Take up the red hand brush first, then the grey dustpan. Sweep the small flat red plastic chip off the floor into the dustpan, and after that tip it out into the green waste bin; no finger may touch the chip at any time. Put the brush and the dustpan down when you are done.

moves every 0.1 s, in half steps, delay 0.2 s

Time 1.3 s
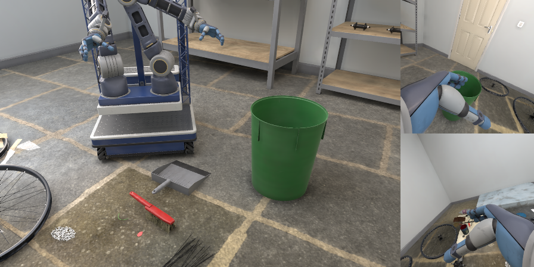C530 R407572527563534430426498433081t513492604i518586605m503587605r490587602e376529650 L512583613494539408400492503081t513508604i518414605m503413605r489413602e414536654

R512586496513498510500t500512501i500494501m500498500 L495528461503530500500t500487502i500506501m500502500
R515600496513498513500t500501500i500499500r500499500 L494532456501536502500t500495501i500502500
R515606496513496513500i500501500 L493536455501538502500t500491501i500505501m500504500
R515608496515496513500t500494499 L490538454503538500500t500506499i500497499m500501500
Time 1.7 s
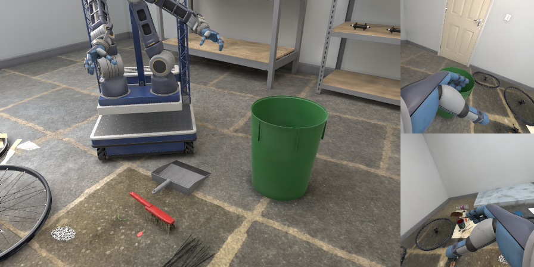C530 R409589526561544434427498431069t513501605i518581606m503584605r490584602e380529640 L510589605475541412403491523070t513500606i518419606m503416605r490416602e428532655

R515608496515496513500 L489538456503536500500
R515606496515496513500 L489540456503536500500
R513606497515498513500 L487540457503538500500m500499500
R515606496514498515500 L484540457504538499500
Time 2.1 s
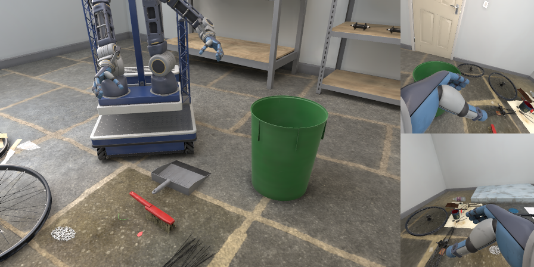C530 R412614525558557442430499429075t513496604i518583606m503583605r490584602e389531624 L508597596452542423413490549072t513503605i518418605m503418605r490417602e446529651

R515606496514496515500 L483540458503536498500
R515606496515496513500 L482540461502536499500
R514606495515498513500 L481542462503538500500
R515606496514496515500 L481542462503538500500
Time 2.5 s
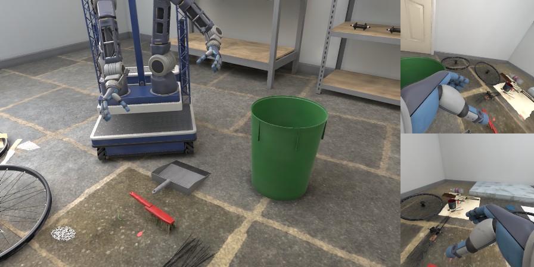C530 R415638525552569450432499427075t513496604i518583606m503583605r490584602e399539606 L503607587433545441430489571074t513504605i518417605m503417605r490417602e462530644

R515604496514496515500 L479542463502538499500
R515606496513496513500e556568435 L478544464503536498500
R515606496511498511500 L477544467503536498500
R513606497511498511500 L476544468503536498500
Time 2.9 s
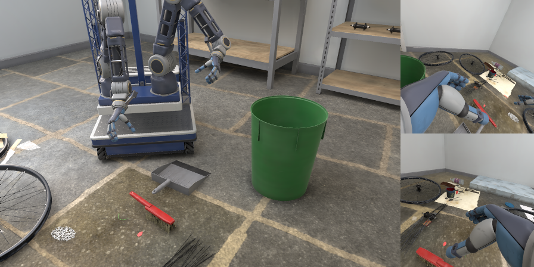C530 R418662524545579459434500425075t513496604i518583606m503583605r490584602e410552590 L499616579419546464453487588075t513504605i518417605m503417605r490417602e476534635

R512606496507498510500 L474544469500538497500
R512608496505498506500 L473544468500538497500
R512608499 L473546471503536498500e543532457
R512608499 L471546472503536498500
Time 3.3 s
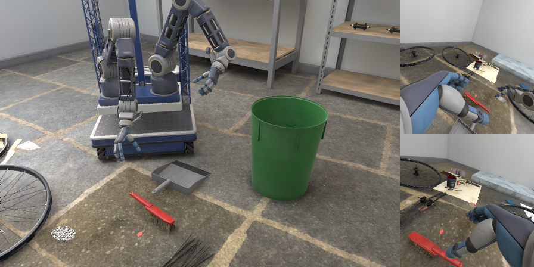C530 R421686523540585466435500424075t513496604i518583606m503583605r490584602e420571577 L493627572413548488480486597075t513504605i518417605m503417605r490417602e486541625

R509608498500500500500 L472546473500536497500
R509606498 L471546475500536497500
R507596500 L471548475500536497500
R504580499 L469548476500538497500
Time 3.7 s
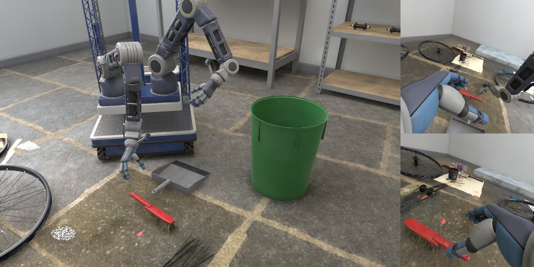C530 R423710523539586467435500424075t513496604i518583606m503583605r490584602e425594568 L487637567414550513507485599075t513504605i518417605m503417605r490417602e494549615

R503556500 L470548477501538494500
R503536500 L469548479501536494500
R502516499 L467548480500536497500
L468548481500538497500
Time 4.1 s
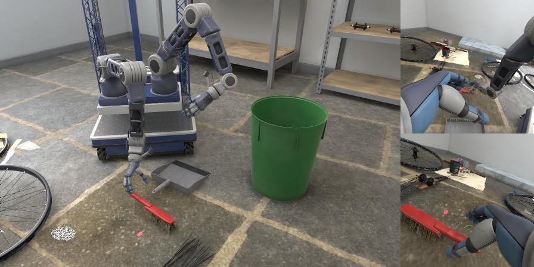C530 R424726523539586467435500424075t513496604i518583606m503583605r490584602e426607565 L481648562423552537534484593075t513504605i518417605m503417605r490417602e497558603

L469548483499538496500
L468550484499536496500
L468550484499536496500
L468550484498536497500
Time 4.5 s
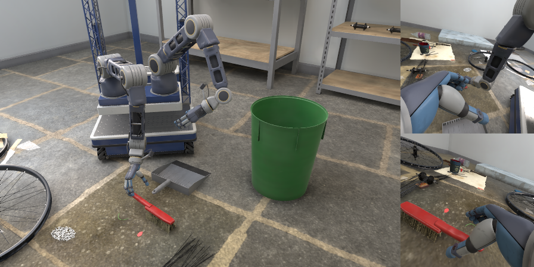C530 R424727522539586467435500424075t513496604i518583606m503583605r490584602e426608565 L474659559438553557558482579075t513504605i518417605m503417605r490417602e496568592

L469550486498536497500
L469550489498536497500
L471544489498534497500
L476538491500528497500
